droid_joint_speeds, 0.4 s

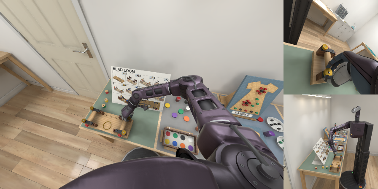R joints 70 22 -109 90 108 -43 -68, 367 40 88, 0 0 -100, -51 86 0, 17, tips 12 24 104, 20 54 105, 4 55 105, -8 35 47, -18 35 43. Torso joints 788. Base. Head -8 55. Camera 123 -12 698, 57 -8 -82, -14 -99 0

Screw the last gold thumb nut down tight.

[0.01, 0.07, -0.07, 0.12, -0.19, 0.27, 0.44, 0.97, 0.002, 0.000, -0.002, 0.000, 0.000, 0.000, 0.000, 0.000, 0.000, 0.000, 0.000, 0.000, 0.000, 0.000, 0.000, 0.000, 0.000, 0.000, 0.000, 0.00, 0.00]
